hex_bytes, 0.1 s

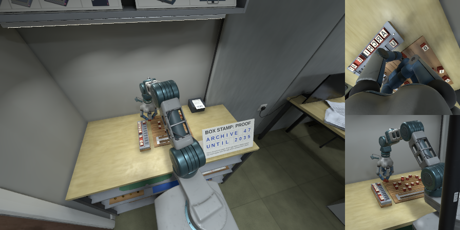R -174 670 632, -8 100 -2, 94 8 32, 13, tips 0 -15 157, -23 0 97, 0 17 158, 15 0 128. Base. Camera 752, 0 71 70, 100 0 0

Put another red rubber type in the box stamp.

7C175D80C81D7FC832FF3800800800800800800800800800800800800800800800
